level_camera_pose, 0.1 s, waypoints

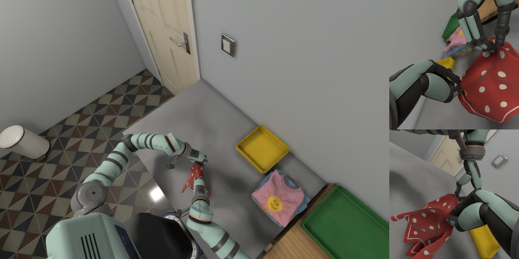R -72 809 161, -8 97 21, 8 -21 97, 0, tips 14 38 102, 14 49 105, 4 46 104. L -62 820 265, 5 100 -1, -99 5 11, 0, tips 14 -37 102, 22 -47 105, 4 -43 104. Base. Camera 983, -10 88 47, 99 11 0
R482702290492597521508479597000t500500500i500500500m500500500 L484705316505600499401505511000t500500500i500500500m500500500 B500500500

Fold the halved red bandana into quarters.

R486706294493597522508479597000t502518490i503482492m500493497 L488709320505600499401505513000t501481489i495516492m499504498
